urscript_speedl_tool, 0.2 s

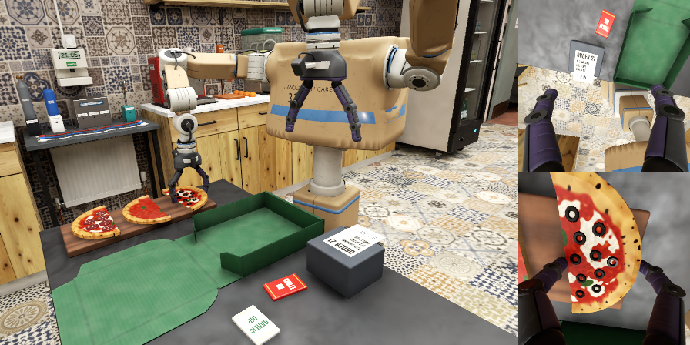R -243 434 989, -4 100 -3, 75 5 65, 95, tips 0 -58 146, 0 54 146. L 117 153 641, 0 100 0, -77 0 64, 126, tips 0 75 146, 0 -74 147. Base. Camera 465, -2 35 94, 100 4 0

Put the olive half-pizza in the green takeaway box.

speedl(in_tool([0.000, -0.001, -0.025, 0.00, 0.00, 0.00]), a=5) # right
rq_move(95) # right
set_thumb([0.000, 0.000, 0.000]) # right
set_index([0.000, 0.000, 0.000]) # right
speedl(in_tool([0.000, 0.002, -0.001, 0.00, 0.00, 0.00]), a=5) # left
rq_move(0) # left
set_thumb([0.000, 0.000, 0.000]) # left
set_index([0.000, 0.000, 0.000]) # left
set_base([0.000, 0.000, 0.00])
